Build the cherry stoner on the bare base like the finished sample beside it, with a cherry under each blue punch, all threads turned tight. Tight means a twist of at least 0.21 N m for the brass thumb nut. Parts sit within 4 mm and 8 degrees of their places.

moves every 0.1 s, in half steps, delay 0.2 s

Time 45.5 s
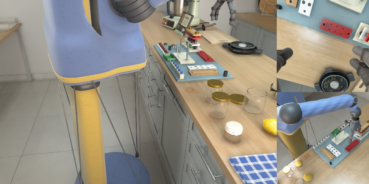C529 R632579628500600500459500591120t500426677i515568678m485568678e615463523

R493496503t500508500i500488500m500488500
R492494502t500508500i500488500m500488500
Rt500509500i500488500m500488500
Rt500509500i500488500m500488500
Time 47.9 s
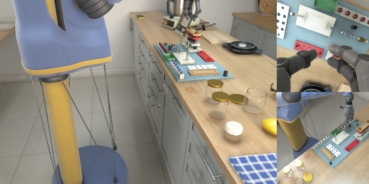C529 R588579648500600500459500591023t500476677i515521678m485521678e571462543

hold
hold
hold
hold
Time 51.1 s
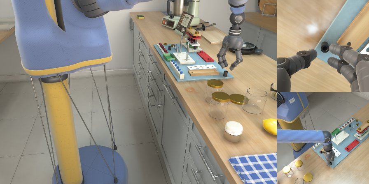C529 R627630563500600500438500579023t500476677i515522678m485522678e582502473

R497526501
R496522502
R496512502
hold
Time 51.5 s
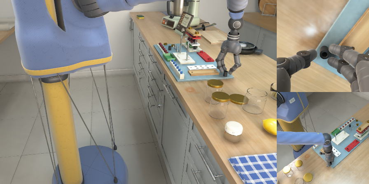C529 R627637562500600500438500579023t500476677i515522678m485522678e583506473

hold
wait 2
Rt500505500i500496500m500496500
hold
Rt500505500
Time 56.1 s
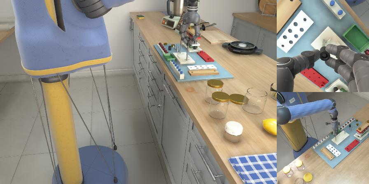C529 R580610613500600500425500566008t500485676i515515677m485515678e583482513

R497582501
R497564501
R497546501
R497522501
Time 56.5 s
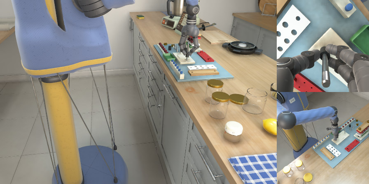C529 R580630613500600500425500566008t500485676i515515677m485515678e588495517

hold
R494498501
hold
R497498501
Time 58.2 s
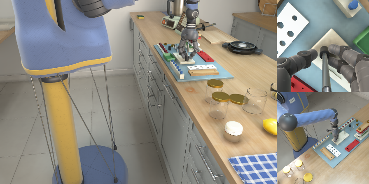C529 R580632613500600500425500566022t500477677i515521678m485521678e588496517

R515416546e485458526
R523414575e484460554
R529432598e485472581
R525454615e486486601
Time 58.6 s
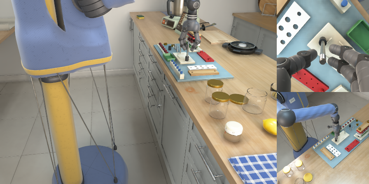C529 R583615620500600501425500566023t500477677i515522678m485522678e584485523

R513476623500498500500e486502613
R489494622e483512618
R464510617e482520612
R441522605
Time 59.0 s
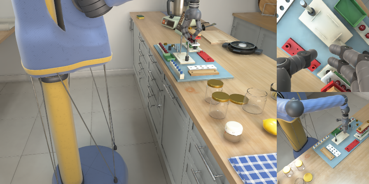C529 R588607642499600500424499565023t500477677i515522678m485522678e581482541

R424534591
R414548580
R413560567501498498500e482548582
R424568553e484546568
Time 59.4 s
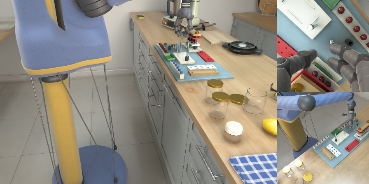C529 R574614668499600500424500565023t500477677i515522678m485522678e576490568

R449566534e493548548
R473554516e500542526
R490532505
R497514501
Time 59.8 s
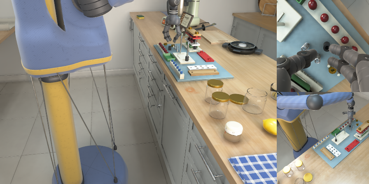C529 R561628678500600499423501564023t500477677i515522678m485522678e573499580

hold
hold
hold
hold
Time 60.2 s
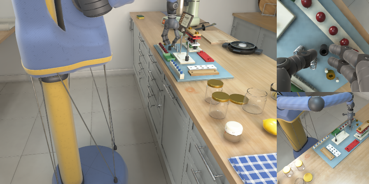C529 R560631678500600500423500564023t500477677i515522678m485522678e574500580

R499520502
R499540502
R497532501
hold
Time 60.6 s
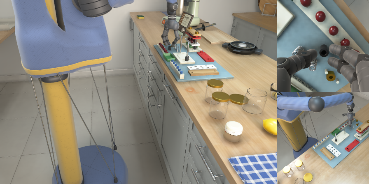C529 R560636678500600500423500564023t500477677i515522678m485522678e574504581

hold
hold
Rt500504500i500497501m500496500
Rt500505500i500496501m500495500
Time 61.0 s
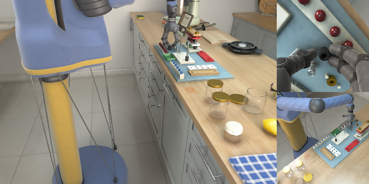C529 R560637678500600500423500564023t500477677i515522678m485522678e574504581

Rt500505500i500496500
Rt500505500i500494500m500495500
Rt500505500i500494500m500495500
Rt500501500i500495500m500499500
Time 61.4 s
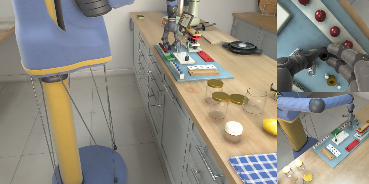C529 R560637678500600500423500564013t500482677i515518678m485517678e574504581

Rt500502499i500499499m500499499
Rt500506497i500497498m500496498
Rt500511496i500494497m500492497
Rt500509497
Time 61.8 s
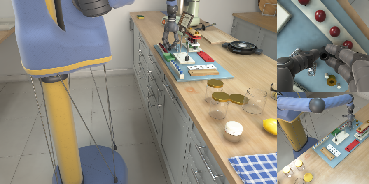C529 R560637678500600500423500564011t500483677i515515678m485517678e574504581

R497496501
R497492501
R498484499
R502466494
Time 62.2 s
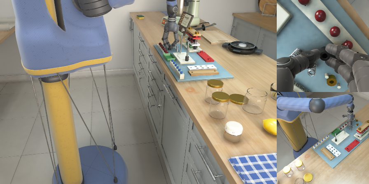C529 R560637678500600500423500564009t500484677i515515678m485516678e574504581

R507448483
R514426464500498500500e507450457
R522410448500496500500e508436441
R527402437500494500500t500508497i500493498e509434427
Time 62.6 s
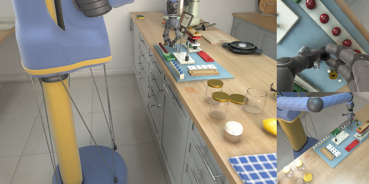C529 R563626674500600500423500564009t500484677i515515678m485516678e575496574

R529406430499494502500t500510496m500491497e508440422
R534408426497494501500t500511496i500492497
R534418426497494501500i500491497m500490497
R529444438
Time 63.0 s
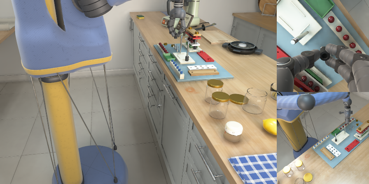C529 R570606659500600501420500560008t500485676i515515678m485516678e577482556

R521474454499496502500t500511495
R509496475
R502506494498500499500t500508497i500495498m500493497
Rt500507497i500494498
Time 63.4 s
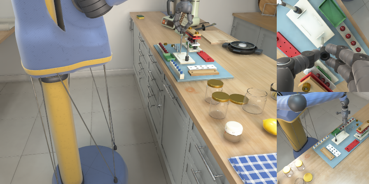C529 R575599648500600501418499558008t500485676i515514678m485516678e579477544

R496500502
hold
hold
R498502499
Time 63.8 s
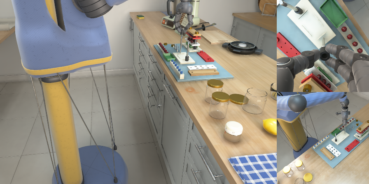C529 R575600648500600500419500558009t500484676i515515678m485516678e578478545

R497506501
R496510502e501506506
R496514502e503508507
R497530501e507522507
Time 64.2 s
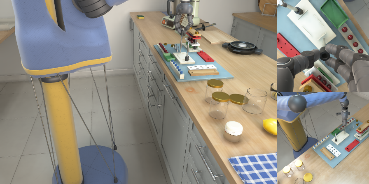C529 R575601648500600500419500558009t500484676i515514678m485516678e579478545

R497550501e512536510
R499568502e516548513
R499580502t500509497e516552515
R497586501
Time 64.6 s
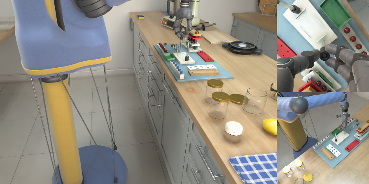C529 R575612648500600500419500558009t500484676i515514678m485516678e581484547

R497582501t500510496i500493497m500492497
R497566501t500511496i500492497m500491497
R497546501t500511495
R496522499t500509496i500493497m500492497
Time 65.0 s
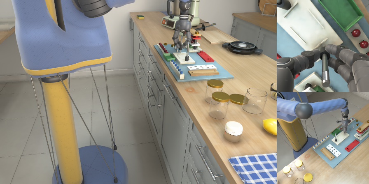C529 R575630648500600500419500558008t500485677i515514678m485516678e584496551

R497504501t500507497i500494498m500493498
R497498501
hold
Rt500506498i500496498m500495498
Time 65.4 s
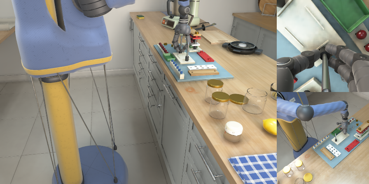C529 R575633648500600500419500558009t500484676i515514678m485516678e584498551

R497496501t500502499i500499499m500498499
R497494501t500499500i500501500m500501500
Rt500498500i500502500m500502500
Rt500497500i500503500m500503500
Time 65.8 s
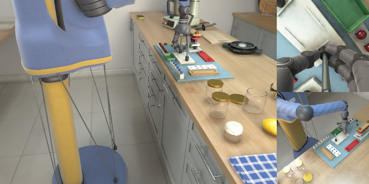C529 R575633648500600500419500558010t500483677i515515678m485517678e584498551

Rt500496500i500504500m500504500
Rt500495500i500505500m500505500
Rm500502500
R497496501t500496500i500504500m500503500
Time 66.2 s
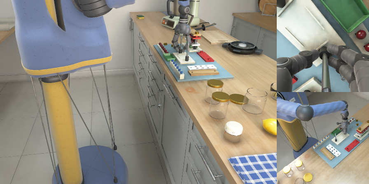C529 R575633648500600500419500558017t500480677i515519678m485520678e584498551

R497486501t500490500i500510500m500509500
R497470501e496484499
R497452501e493468493
R497434501
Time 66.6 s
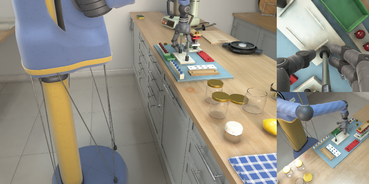C529 R575630648500600500419500558036t500470677i515528678m485528678e584496550

R496408499500498500500
R491396496500492500500
R468416484497472501500e483440479
R446456469497450501500e484452480
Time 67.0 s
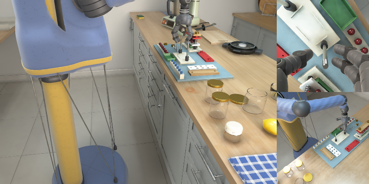C529 R575612647501600501417500556041t500468677i515531678m485531678e581485546

R437512461498438499500e497484483
R435558457499432502500e508516491
R438586459499436502500e515536503
R444590466499444502500e515542510
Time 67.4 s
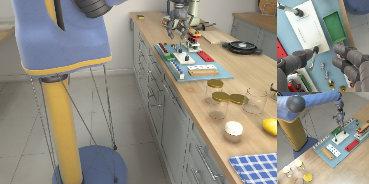C529 R562612639501600500401500515041t500468677i515531678m485531678e580479543

R455576473500458500500
R469556482500472500500
R482532491500486500500
R493514500
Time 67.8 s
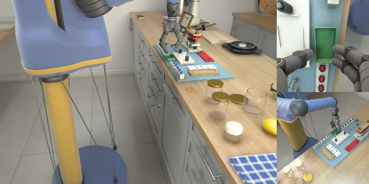C529 R553630633500600500402500482041t500468677i515531678m485531678e582487545

hold
R499500502
hold
hold
